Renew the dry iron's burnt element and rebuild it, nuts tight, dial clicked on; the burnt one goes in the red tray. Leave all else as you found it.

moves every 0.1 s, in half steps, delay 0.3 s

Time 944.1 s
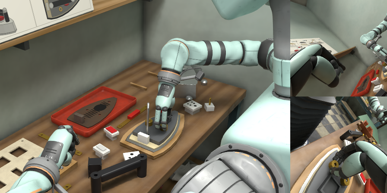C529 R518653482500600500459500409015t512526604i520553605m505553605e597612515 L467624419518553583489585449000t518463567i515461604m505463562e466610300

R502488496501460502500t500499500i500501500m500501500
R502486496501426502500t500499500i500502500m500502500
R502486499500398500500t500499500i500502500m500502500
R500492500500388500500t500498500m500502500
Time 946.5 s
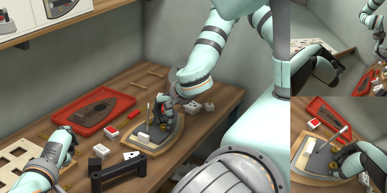C529 R518652481501600501429500570022t512522605i520557605m505557605e575565510 L467624418518553583489585449000t518463567i515461604m505463562e466610300

R502508503497404502500e567522510
R500504504497446502500
hold
R498498501498500501500
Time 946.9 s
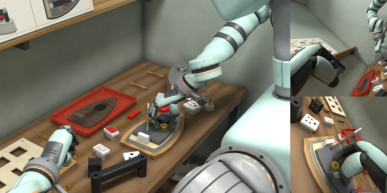C529 R518653481501600501400501497022t512522605i520557605m505557605e594569514 L467624419518553583489585449000t518463567i515461604m505463562e466610300

hold
hold
R503498501500504500500t500505500i500497500m500496500
R503498501500506500500t500506500i500496500m500495500
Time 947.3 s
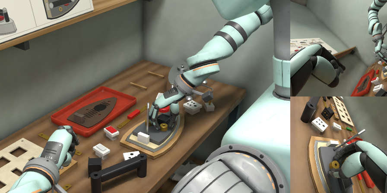C529 R518654482500600500400500490022t512522605i520557605m505557605e595569514 L467624418518553583489585449000t518463567i515461604m505463562e466610300

R500496500500508500500i500496500m500495500
R500496500500514500500t500501500i500495500m500500499
R502498499498528501500t501507498i499499500m500497499
R502498499500544500500t502514495i499497498m500495497
